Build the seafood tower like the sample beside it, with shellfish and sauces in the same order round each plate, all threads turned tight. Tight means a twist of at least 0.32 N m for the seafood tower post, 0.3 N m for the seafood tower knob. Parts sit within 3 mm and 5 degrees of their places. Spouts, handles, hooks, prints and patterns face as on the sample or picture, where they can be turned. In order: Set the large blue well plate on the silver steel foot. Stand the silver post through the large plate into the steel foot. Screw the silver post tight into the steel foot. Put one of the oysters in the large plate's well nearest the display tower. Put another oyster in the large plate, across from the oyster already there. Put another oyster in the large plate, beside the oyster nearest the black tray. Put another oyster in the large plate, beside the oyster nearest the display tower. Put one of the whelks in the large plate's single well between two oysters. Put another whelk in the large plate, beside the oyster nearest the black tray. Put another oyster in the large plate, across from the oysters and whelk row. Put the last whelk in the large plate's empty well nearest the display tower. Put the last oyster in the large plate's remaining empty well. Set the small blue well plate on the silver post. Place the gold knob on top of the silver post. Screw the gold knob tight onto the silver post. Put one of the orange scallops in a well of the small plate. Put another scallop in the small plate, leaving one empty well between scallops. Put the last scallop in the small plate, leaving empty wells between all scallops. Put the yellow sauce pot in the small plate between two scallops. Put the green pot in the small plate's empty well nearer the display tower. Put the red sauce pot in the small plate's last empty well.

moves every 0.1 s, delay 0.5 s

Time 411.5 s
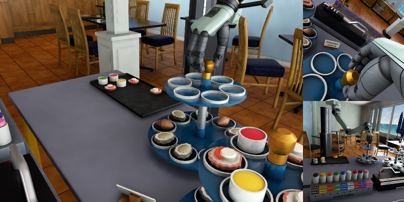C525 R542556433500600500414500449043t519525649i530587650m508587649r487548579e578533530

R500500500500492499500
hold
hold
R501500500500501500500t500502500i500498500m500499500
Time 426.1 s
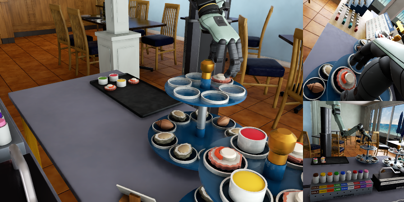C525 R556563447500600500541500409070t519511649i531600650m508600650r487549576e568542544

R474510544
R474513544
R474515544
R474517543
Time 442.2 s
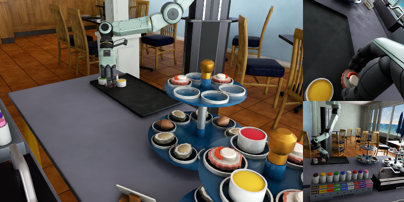C525 R452616553500600500511500401051t519518648i531586649m508590650r487549571e525539593

R526474461499505500500
R526474461499505500500
R525473462500505499500
R525474462500505499500
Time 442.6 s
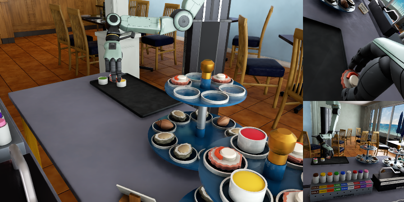C525 R461604539499600500505500400051t519518648i531586650m508590650r487550572e538547589

R525474462499505500500
R526474462499505500500
R527474462499505499500
R526474462500505499500
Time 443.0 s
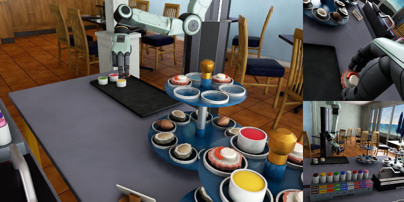C525 R473593522499600500497500400051t519518648i531586650m508590650r487550572e547551584

R525473462500505500500
R525473462499505500500
R525474462499505500500
R526474462499505500500
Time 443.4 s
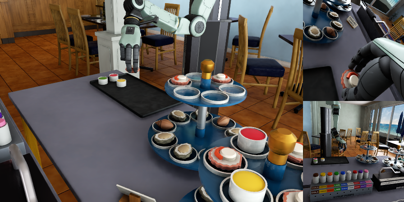C525 R484581505499600500489500401051t519518648i531586650m508590650r487550572e552552578

R526474462500505500500
R526474461500505500500
R526476461499505500500
R527477461499505500500
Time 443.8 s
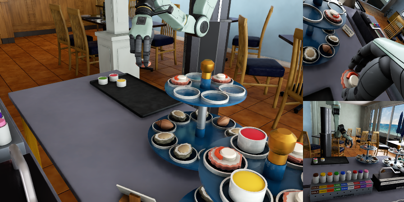C525 R496569487500600500481500402051t519518648i531586650m508590650r487550572e554550570

R527477460499505500500
R527479459500505500500
R528481459500505500500
R529483459499505500500
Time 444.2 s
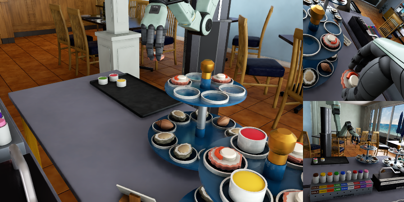C525 R506559472500600500474500404051t519518648i531586650m508590650r487550572e556547559

R528485458499506500500
R529489458500506500500
R530494457499505500500
R529503457499505500500
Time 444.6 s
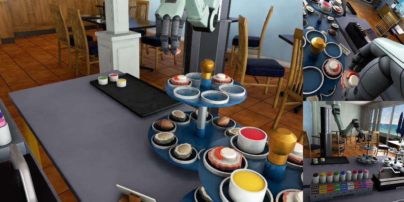C525 R519548452500600500465500406051t519518648i531586650m508590650r487550572e559540546

R527513459499506500500
R523525465499505501500
R517537474499503501500
R511542484499502500500
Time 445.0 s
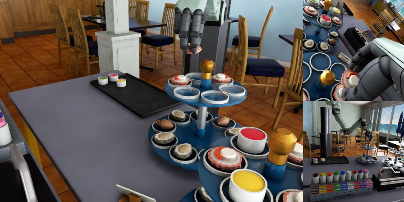C525 R532542433500600500457500410051t519518648i531586650m508590650r487550572e564532532

R505539492
R500531498499501500500
R499523501
R500513501
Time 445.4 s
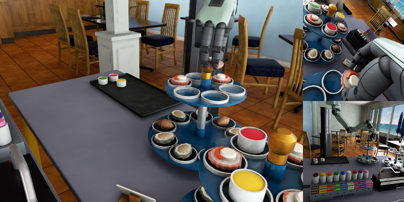C525 R544550416500600500450500413051t519518648i531586650m508590650r487550572e572524523

hold
hold
R499500500
hold
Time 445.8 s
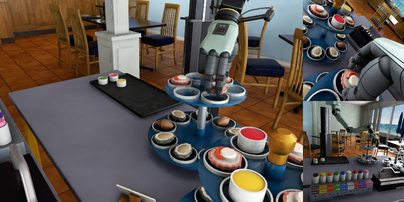C525 R546565412500600500448500414051t519518648i531586650m508590650r487550572e574525523

Rt500504500i500499500m500498500
R499502501t500499500i500499500m500499500
Ri500501500m500501500
hold
R500500500t500499500i500502500m500502500
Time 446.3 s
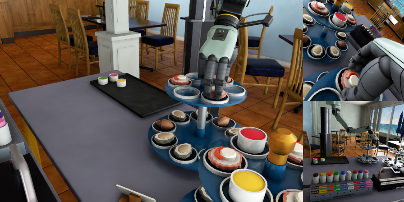C525 R546568412500600500448500414051t519518648i531586650m508590650r487550572e574526524

Ri500502500
R500496500t500495500i500505500m500505500
R500489500i500510500m500506500r500499504
R500479501t500498500i500509500r500499506
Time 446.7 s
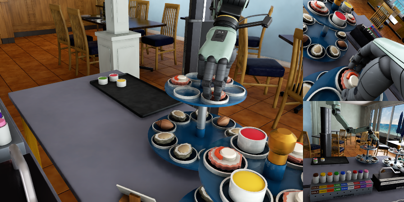C525 R546568413500600500448500414052t519517648i531586650m508591650r487550572e574526524

R499468502t500501500r500499506
R496459507
R492455515r500500502
R487460525
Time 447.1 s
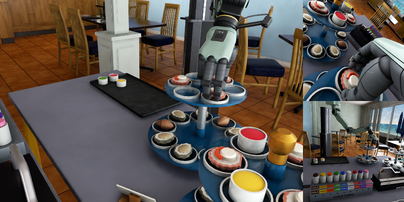C525 R546568413500600500448500414057t519515648i531589650m508593650r487550572e574526524

R481469535
R478482542
R475492545
R474502546
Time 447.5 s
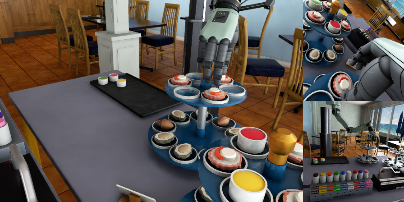C525 R545554414500600499448499414065t519514648i531598650m508598650r487549578e573524523

R475508547
R475512546502499500500
R475516546
R476518545
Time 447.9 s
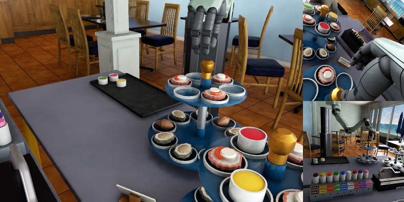C525 R539541426500600498448499415065t519514648i531598650m508598650r487549579e569529528

R476520545
R476521544
R477522543
R477522542500499500500
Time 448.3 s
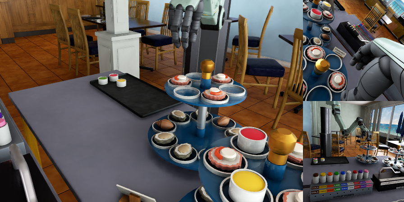C525 R526542449499600499449499414065t519514648i531598650m508598650r487549579e564538540

R477523542
R477523542
R478524541501500500500
R478525541
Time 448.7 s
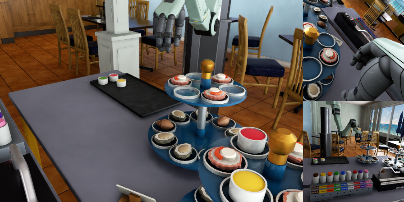C525 R515551469500600500449499414065t519514648i531598650m508598650r487549579e562547555

R478525541
R478524541
R478524541
R478525541
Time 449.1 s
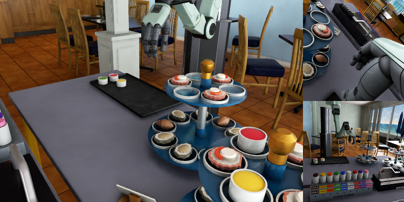C525 R505561488500600499450499413065t519514648i531598650m508598650r487549579e563553570

R478525541500499500500
R477525541
R478524541
R478524541
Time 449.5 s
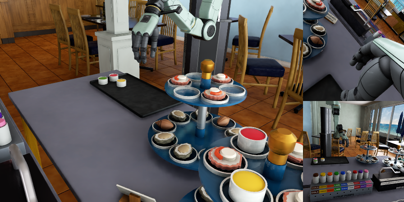C525 R495572506500600499450499413065t519514648i531598650m508598650r487549579e565557581

R478524541
R478524541
R478524541501500501500
R478525541
